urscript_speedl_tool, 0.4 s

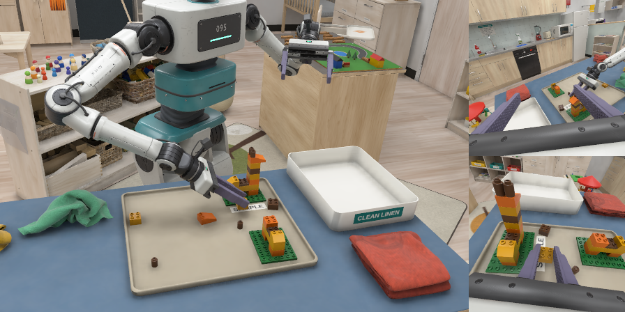R 55 732 1077, 78 60 15, 19 0 -98, 30. L 240 434 1323, -14 34 -93, -99 1 15, 128. Base. Camera 783, 2 48 88, 100 -4 0

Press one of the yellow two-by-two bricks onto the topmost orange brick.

speedl(in_tool([0.138, 0.130, -0.044, 0.02, 0.00, -0.02]), a=5) # right
rq_move(252) # right
speedl(in_tool([0.000, 0.000, 0.000, 0.00, 0.00, 0.00]), a=5) # left
rq_move(0) # left
set_base([0.000, 0.000, 0.000])
